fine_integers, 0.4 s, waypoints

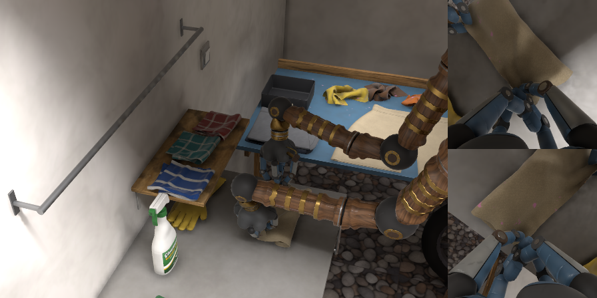R 595 -280 942, -8 24 -97, 100 -1 -8, 0, tips 0 -6 176, -25 0 113, 0 14 177, 16 0 147. L 594 -60 940, -8 -41 -91, -100 0 8, 0, tips 0 4 174, -25 0 113, 0 -14 180, 16 0 147. Base. Camera 279 1205 2206, 27 -76 -59, -95 -32 -1
59477,-28039,94220,-20756,-20337,-1712,35,0,-608,17623,-2512,0,11257,9,1387,17713,1626,-27,14701,59401,-5964,94012,19705,-19401,3351,0,0,361,17375,-2530,-6,11270,-45,-1443,18009,1627,-7,14724,0,0,0

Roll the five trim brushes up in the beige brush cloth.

59486,-28035,94217,-20755,-20337,-1712,807,0,-542,17586,-2594,0,11388,9,2347,17747,2020,-27,14254,59385,-5934,94019,19708,-19402,3349,0,0,135,17249,-2612,-2,11344,30,-321,17411,2003,0,14302,5,0,0
